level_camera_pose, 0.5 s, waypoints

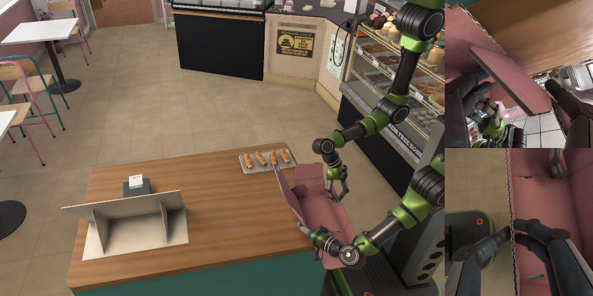R 436 1065 975, -10 81 -58, -98 -18 -9, 0, tips 0 -15 143, 12 0 143, -12 -1 144. L 307 1082 844, -10 52 85, -93 -35 11, 74, tips 0 46 146, 12 -46 146, -12 -45 147. Base. Camera 1123, -3 62 79, 100 4 0
R609766494490581442402482491000t500500500i500500500m500500500 L577771461490552585407465511074t500500500i500500500m500500500 B500500500

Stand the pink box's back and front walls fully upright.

R608766494t500524487i500485492m500481489 L581772462492551586402478503112t500521499i500468497m500484500
